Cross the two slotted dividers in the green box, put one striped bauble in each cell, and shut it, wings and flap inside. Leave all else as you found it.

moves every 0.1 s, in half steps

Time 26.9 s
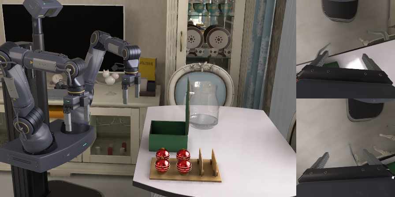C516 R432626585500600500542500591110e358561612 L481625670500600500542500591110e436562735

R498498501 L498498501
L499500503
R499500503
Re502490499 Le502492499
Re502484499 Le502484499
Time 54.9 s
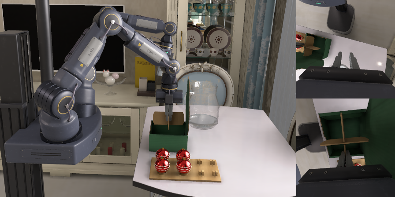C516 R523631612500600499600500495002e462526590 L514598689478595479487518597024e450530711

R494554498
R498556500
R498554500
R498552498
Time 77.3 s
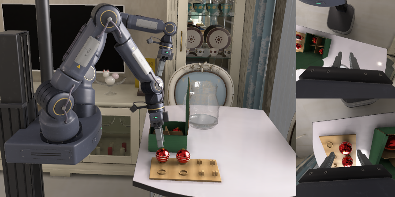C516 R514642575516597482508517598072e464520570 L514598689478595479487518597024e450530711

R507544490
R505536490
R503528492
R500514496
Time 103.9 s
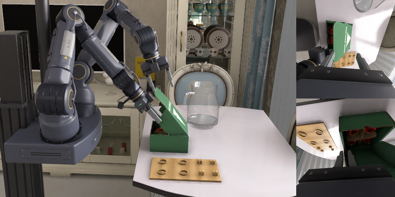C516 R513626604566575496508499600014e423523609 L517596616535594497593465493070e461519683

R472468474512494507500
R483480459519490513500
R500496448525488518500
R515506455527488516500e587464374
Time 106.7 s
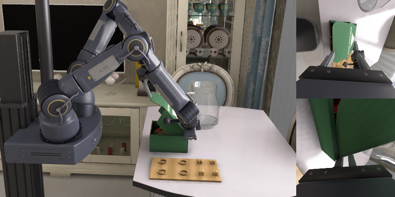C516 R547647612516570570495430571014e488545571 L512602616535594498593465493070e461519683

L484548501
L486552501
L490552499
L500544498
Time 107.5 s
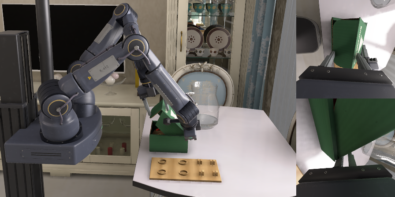C516 R547647612516570570495430571014e488545571 L513622616531595498595469493070e472525680

R496498500 L520540497501500518500
L518536499501500516500
L512532499501500510500
L506530500500500500500
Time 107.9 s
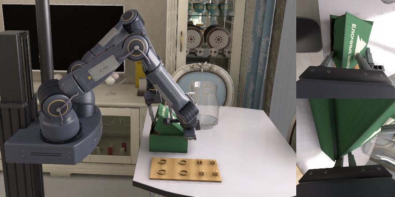C516 R547647612516570570495430571014e488544571 L517630615520598499598480493070e481532679

L500524500499500490500
L498514500
hold
hold
hold
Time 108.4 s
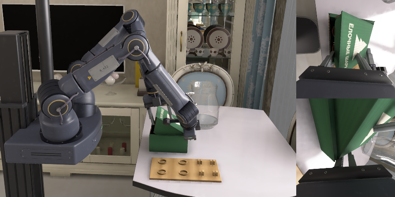C516 R547647612516570570495430571014e488544571 L517633615524597498597476493070e481532678

L496508502500502494500
L492514501501502490500
L490510501500502498500
L488506501501500512500
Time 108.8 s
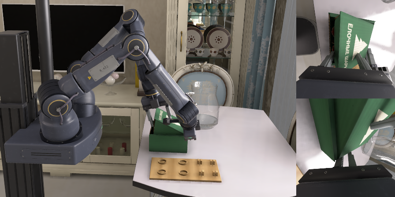C516 R547647612516570570495430571014e488544571 L516635616528596498596472492071e481531677

L488506501501500520500
L490508499500500522500
L490514499503500520500
L490520501503500520500
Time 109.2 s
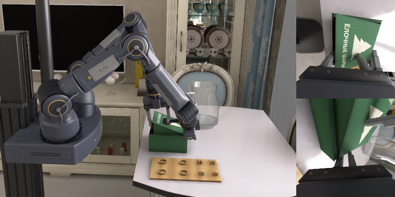C516 R547647612516570570495430571014e488544571 L514636616514599499599486492071e484535678

L492520501503500520500
L492520499503500520500
L494518500501500518500
L494516500501500516500
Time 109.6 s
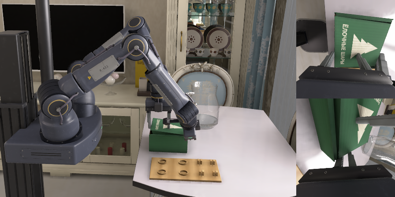C516 R547647612516570570495430571014e488544571 L513640616503600500600497492071e488540678

L496512500501500514500
L496510500501500512500
hold
L496500500500500504500
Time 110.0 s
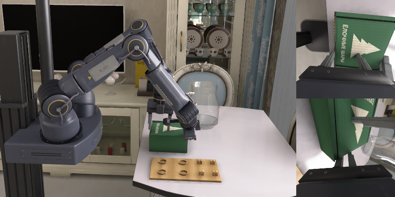C516 R547647612516570570495430571014e488544571 L513642616496600501600504492070e490543678

hold
hold
R497482482 L496470502
R497462464500500500540 L496438506502500502520
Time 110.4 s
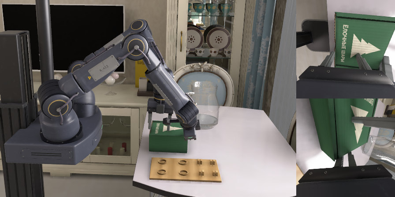C516 R547646612516570570495430571014e488543570 L513641616495600500600505492070e489542678

R494444447500500500540 L496418528e462466533
R492436443500500500540 L494422554
R488428441500500500540 L493428578
R482426445500500500536 L490438587
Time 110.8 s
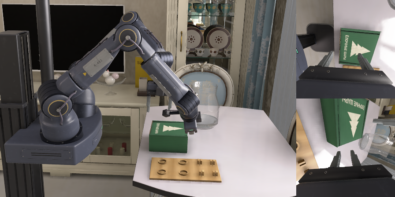C516 R546634601517570570495430571031e481534564 L513625624494600501599506492080e478533688

R480426446 L490448587
R480428448 L492454582
R481430451 L494464562
R483440457 L495478538
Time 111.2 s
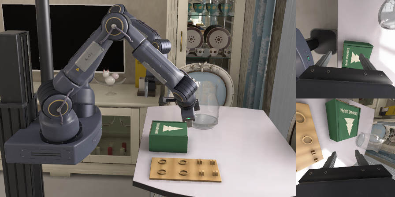C516 R542618589517570569495430571060e472525558 L511614643494600501599506492090e463526696

R488458467 L497490516500500500500
R493474479 L498496504
R497486492
hold
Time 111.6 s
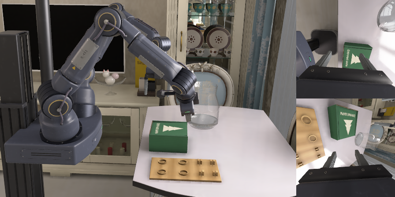C516 R540609582517570570495430571060e469522556 L511612646494600500599506491090e461526697

R498498500
hold
hold
hold
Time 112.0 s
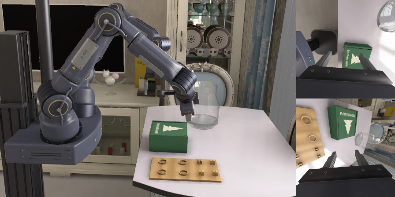C516 R540609582517570570495430571060e469522556 L511612646494600501599506492090e461526697

hold
hold
hold
hold
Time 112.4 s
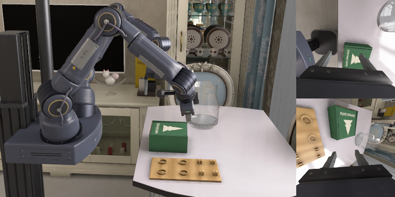C516 R540609583517570570495430571060e469522556 L511612646494600501599506492090e461526697

done
